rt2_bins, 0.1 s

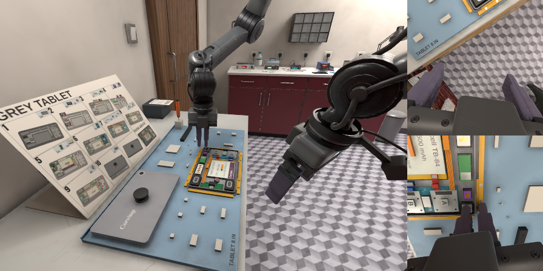R 307 -81 54, 2 0 -100, 100 4 2, 13. L 109 214 138, 18 -21 -96, -77 -64 0, 94. Base. Camera 254 511 395, 7 -88 -47, -100 -8 -1

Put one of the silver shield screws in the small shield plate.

0 133 127 128 129 127 92 219 128 128 128 128 128 128 1 128 128 128
